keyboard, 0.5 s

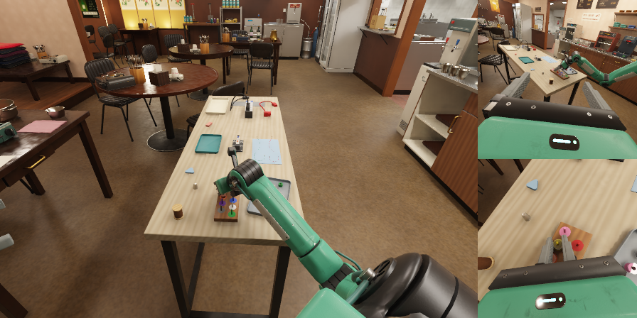R -52 563 666, -36 72 59, 85 0 53, 18. L -440 344 306, 72 7 69, 70 1 -72, 110. Camera 597, 0 55 83, 100 0 0

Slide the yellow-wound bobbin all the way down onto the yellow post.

R> z11
